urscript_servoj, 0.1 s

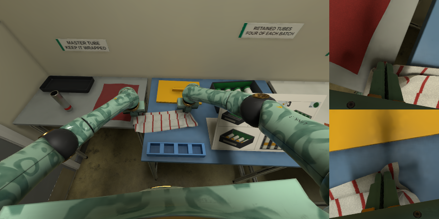R joints 61 13 -95 44 81 -58 61, 562 -165 15, 23 0 -97, -7 -100 -2, 2. L joints 46 11 -61 57 56 -79 66, 543 116 39, 26 0 -97, 3 -100 1, 2. Torso joints 471. Base. Camera 101 -6 679, 58 -5 -81, -8 -100 0
servoj([1.0639, 0.2351, -1.6621, 0.7688, 1.4188, -1.0085, 1.0702]) # right
rq_move(249) # right
servoj([0.8066, 0.1892, -1.0581, 0.9963, 0.9735, -1.3861, 1.1535]) # left
rq_move(250) # left
set_torso([0.471])
set_base([0.000, 0.000, 0.0000])

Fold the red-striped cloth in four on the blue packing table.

servoj([1.0876, 0.2821, -1.6863, 0.8689, 1.3489, -1.0172, 1.1933]) # right
rq_move(255) # right
servoj([0.8252, 0.1729, -1.0611, 0.9747, 0.9494, -1.3541, 1.1346]) # left
rq_move(245) # left
